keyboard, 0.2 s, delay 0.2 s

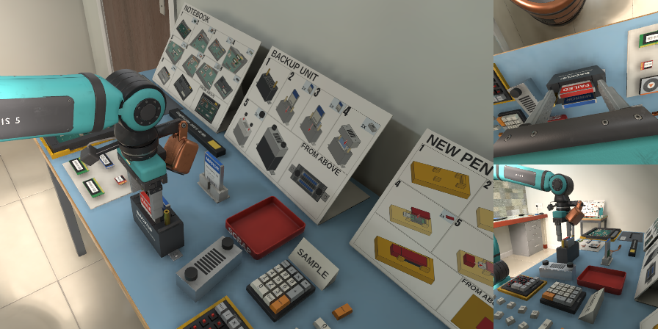R -163 534 533, 0 100 0, -63 0 78, 81. Camera 651, 5 63 78, 100 -8 0

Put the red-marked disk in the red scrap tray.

-
